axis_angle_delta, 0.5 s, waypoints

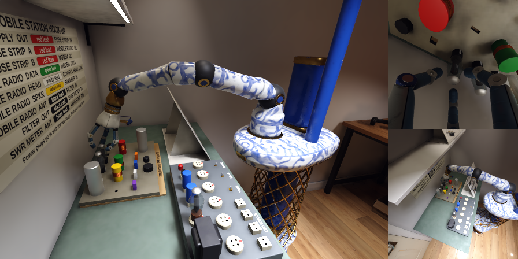R 744 -237 107, 38 -4 -92, 24 97 6, 45, tips 0 -30 147, 26 15 146, -27 15 147. Base. Camera 756 566 497, -45 -80 -40, -88 48 3

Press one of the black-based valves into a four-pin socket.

position: -0.1 0.0 -4.1; gripper: 4.4; thumb: 0.0 0.0 0.0; index: 0.0 0.0 0.0; middle: 0.1 0.0 0.0
base: 0.0 0.0 0.0
